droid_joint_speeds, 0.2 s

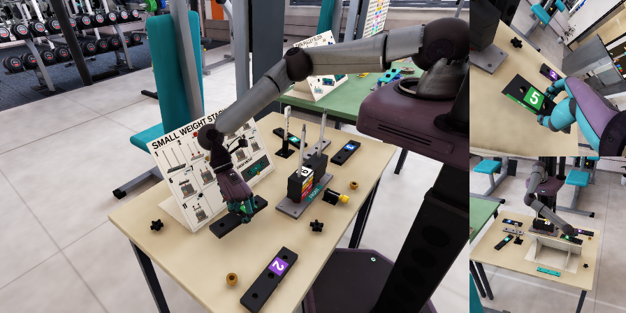R joints -16 103 71 65 -52 71 -114, 297 428 67, -4 12 -99, -100 -3 3, 40, tips 15 19 124, 23 73 125, 7 73 125, -10 42 56, -22 42 51. Torso joints 831. Base. Camera -141 771 640, 66 -51 -56, -64 -77 -5

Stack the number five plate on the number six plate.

[0.46, -0.24, -0.07, 0.64, 0.04, -0.62, 0.83, 0.74, 0.000, 0.000, 0.000, 0.000, 0.000, 0.000, 0.000, 0.000, 0.000, 0.000, 0.000, 0.000, 0.000, 0.000, 0.000, 0.000, 0.000, 0.000, 0.00]
